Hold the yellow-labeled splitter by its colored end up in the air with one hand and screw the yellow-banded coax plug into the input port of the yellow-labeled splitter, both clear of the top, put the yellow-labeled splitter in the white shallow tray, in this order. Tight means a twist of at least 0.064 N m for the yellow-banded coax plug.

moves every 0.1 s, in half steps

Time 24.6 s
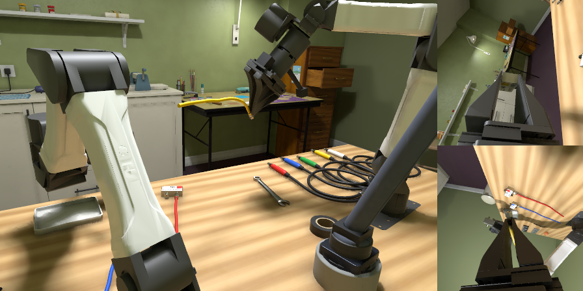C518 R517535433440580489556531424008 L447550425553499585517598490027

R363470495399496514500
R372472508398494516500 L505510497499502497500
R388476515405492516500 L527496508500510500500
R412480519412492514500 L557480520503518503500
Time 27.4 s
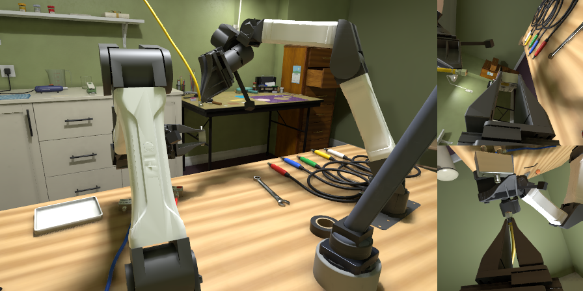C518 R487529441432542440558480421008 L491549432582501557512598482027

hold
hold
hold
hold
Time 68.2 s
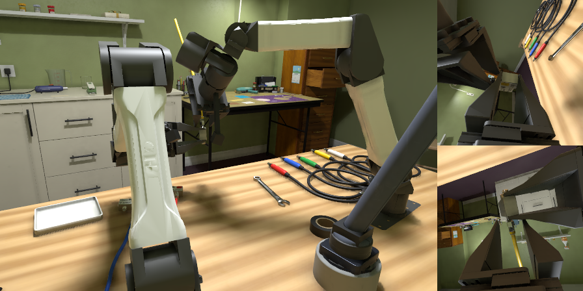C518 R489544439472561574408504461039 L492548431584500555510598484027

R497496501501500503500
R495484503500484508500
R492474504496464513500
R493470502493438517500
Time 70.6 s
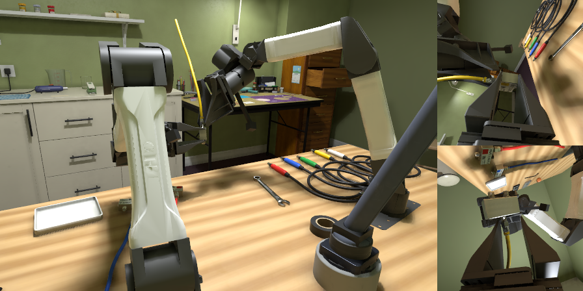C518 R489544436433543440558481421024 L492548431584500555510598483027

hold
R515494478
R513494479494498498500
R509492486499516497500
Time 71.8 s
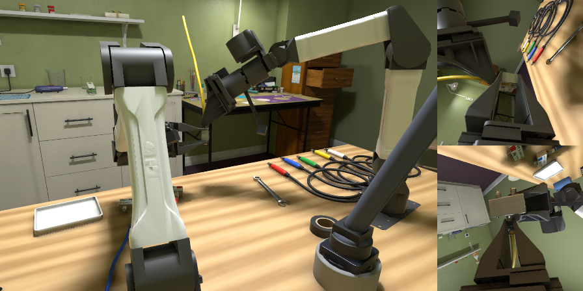C518 R489545437419558511480491402011 L492548429586500552509598484027

R500502506507630483500
R505500506509630484500
R506500506511628487500
R510500503512616489500
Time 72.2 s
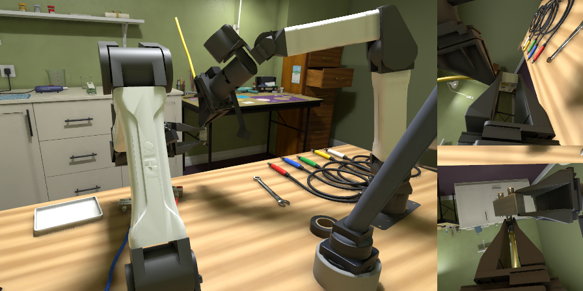C518 R488545438445563555430501428011 L492548429585500553510598484027

R515500500511600493500
R516502497507572498500
R514502494504548501500
hold
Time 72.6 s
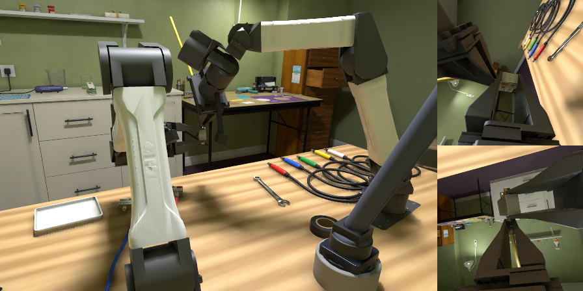C518 R489544439468561573410506456011 L492548430584500554510598484027

R511504491499514502528
hold
hold
hold
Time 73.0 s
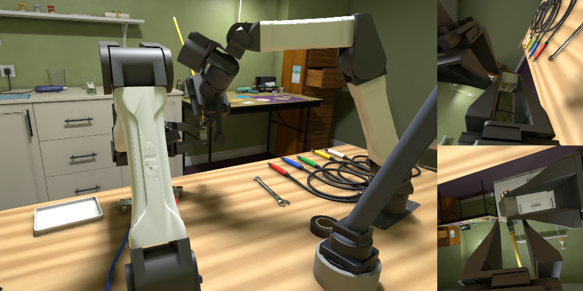C518 R490544438470561574409505459039 L492548431584500555510598484027

R501500498500500500500
R498490499497484503500
R496478499493464510500
R494474498491438516500
R492472491488414517500
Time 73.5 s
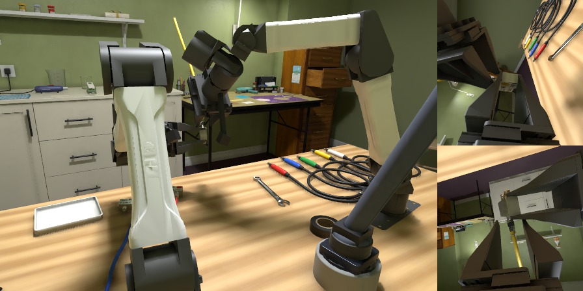C518 R491545439464562570412503452039 L492548431584500555510598484027

R484470491489398522500
R468470488492388527500
R460472481492382531500
R460476475492378531500
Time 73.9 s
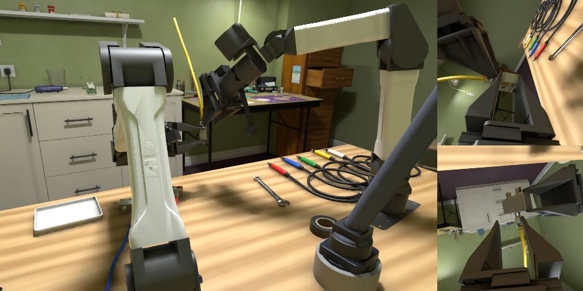C518 R493544441437563545438494422039 L492548431584500555510598484027

R463488470491378529500
R468496467490376526500
R476492463490376526500
R483488461488376526500
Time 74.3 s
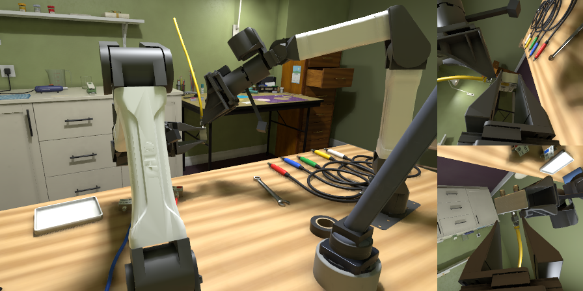C518 R490544441418558506482485403039 L492548431583500555510598484027

R487496460486376525500
R493494462486378525500
R504494461486390525500
R513500460485404520500
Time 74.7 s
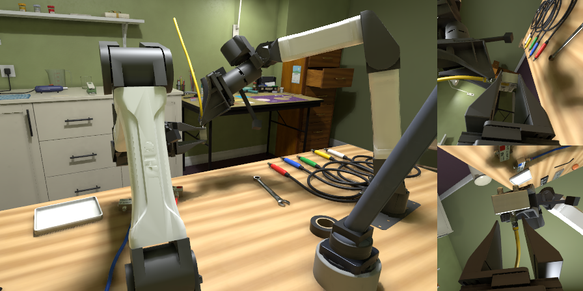C518 R487544440421550463532482407039 L492548431583500555510598484027

R518504462485428514500
hold
hold
hold
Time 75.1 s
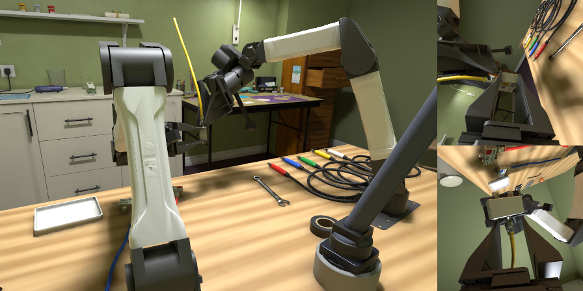C518 R488544437432544441557480420039 L492548431583500555510598484027

R518494483
R520492483497494503471
R519492485
R519492487497496501500
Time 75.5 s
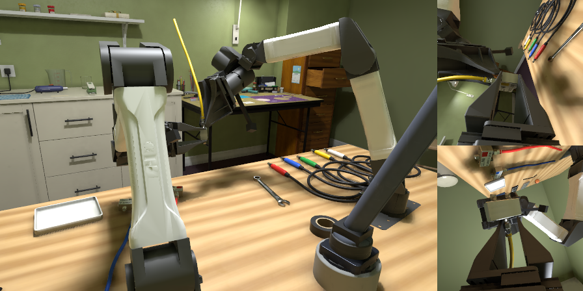C518 R489545436433543439560481422013 L492548430585500553510598484027

R521488481
R518488483494496498497 L492484512
hold
R516488482495500496500
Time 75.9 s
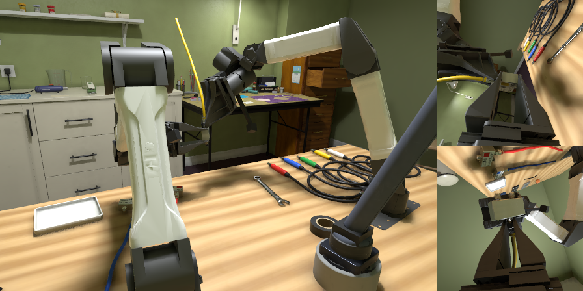C518 R490545436433543439560482422011 L493548430585500553510598483027

R509488484499518496500
R504488487504540495500
R500486492506570489500
R497486495507594485500
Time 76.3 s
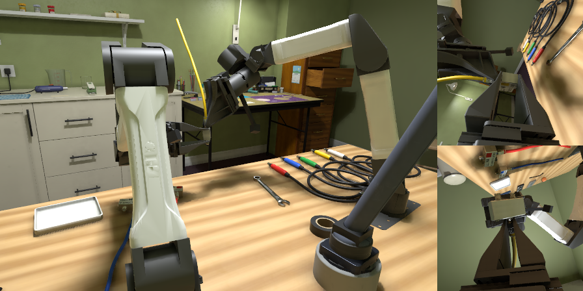C518 R491545435427545448550483415011 L494548429586500551509598484027

R491484501505612485500
R488484505503624484500
R487490507503630482500
R487498508504632480500
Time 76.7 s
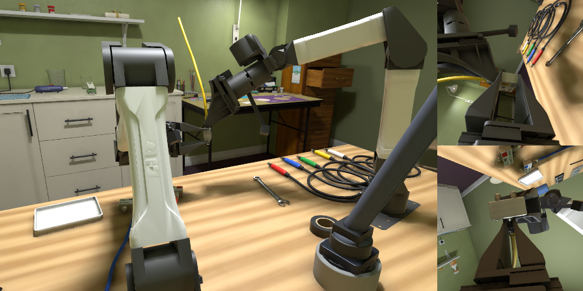C518 R491545436417555491502487401011 L493548429587500550509598484027

R491498508505632483500
R500498508507632483500
R504496508507634485500
R504496508511632487500
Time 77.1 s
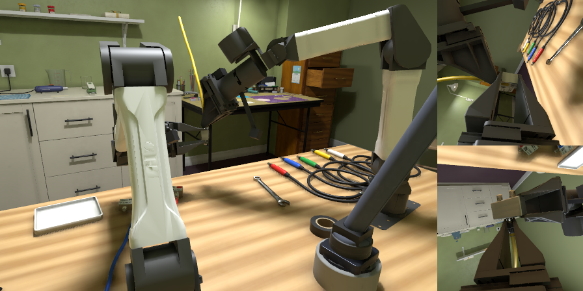C518 R489545437432562539447495415011 L492548429586500551509598484027

R509496505511620491500
R514496502512604495500
R517498499509574499500
hold
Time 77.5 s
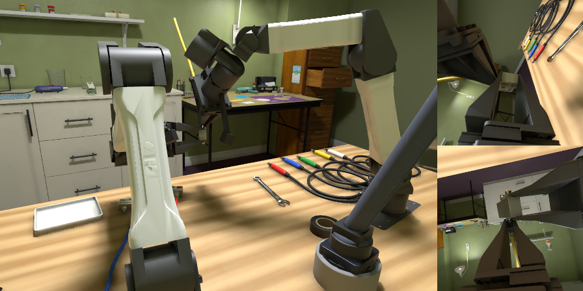C518 R489545438463561570413505450011 L491548429585500553509598484027

hold
R513500493499516502528
hold
hold
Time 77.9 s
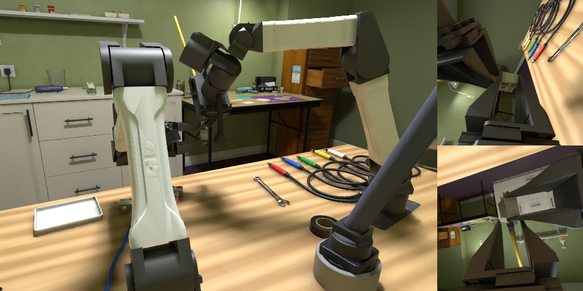C518 R491544438470561574409503460039 L492548430584500554510598484027

hold
R499504497500500500500
R497494497499484504500
R494482498495462509500
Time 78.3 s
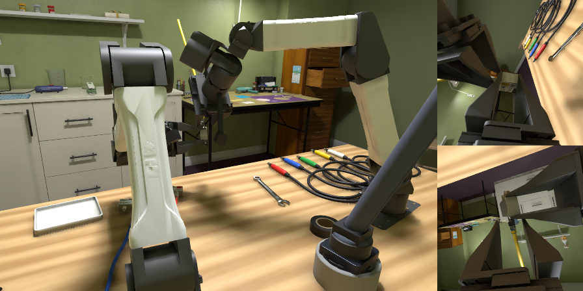C518 R491544438470561574408503460039 L492548431584500554510598484027

R492480498491436514500
R490476491488412517500
R485476489490396520500
R471472487492388525500
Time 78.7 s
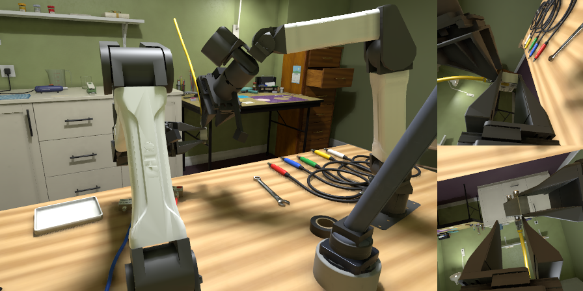C518 R495545439451564560421498439039 L492548431584500555510598484027

R460470481495382530500
R458472474495378530500
R463486472493376529500
R468496467492374527500
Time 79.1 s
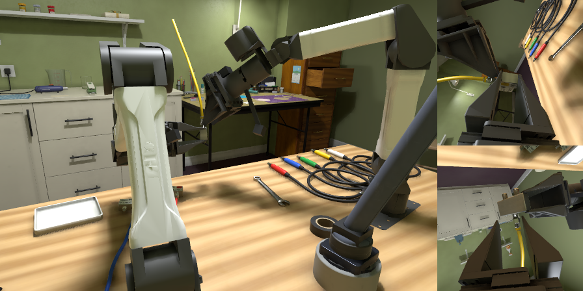C518 R492545440425561527457488410039 L492548431584500555510598484027

R477494466490374526500
R485490462490374526500
R489494461488376524500
R494492460488378526500
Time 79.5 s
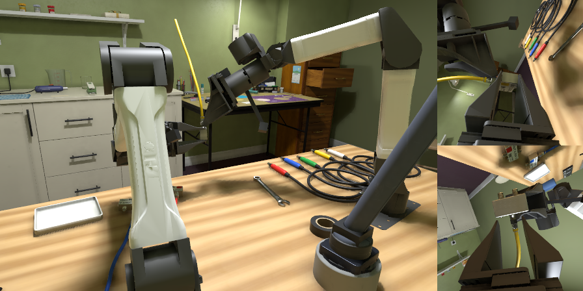C518 R490545440417554484507482402039 L492548431584500555510598484027

R502492459488388526500
R511500459487404521500
R519506460487428515500
hold
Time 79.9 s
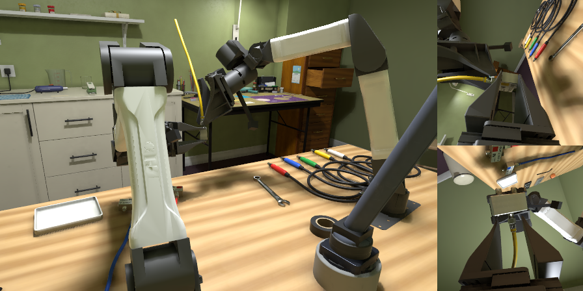C518 R488544438428545448550482415039 L492548431584500555510598484027

hold
hold
R507498492495490503470
hold
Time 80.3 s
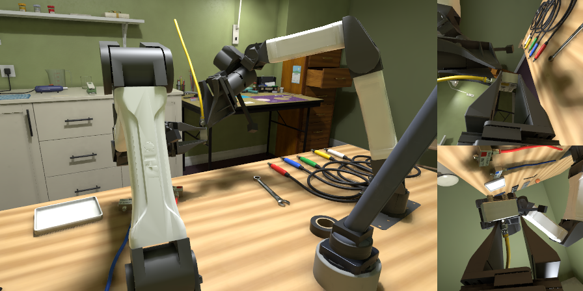C518 R490545436433543440559482421024 L492548430584500554510598484027

R502498492
hold
R502496488494498498500
R502492488497516497500
